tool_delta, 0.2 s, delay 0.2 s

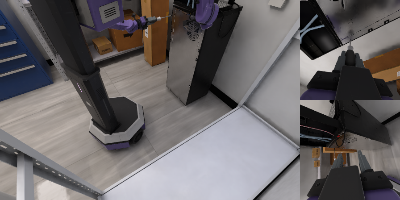R 280 331 844, 23 50 83, 39 74 -55, 47. L 16 456 1233, 86 -1 51, -31 79 53, 29. Base. Camera 1312, -2 76 65, 100 3 0

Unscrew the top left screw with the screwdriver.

R500500500 L500500499501499578490 B500500500
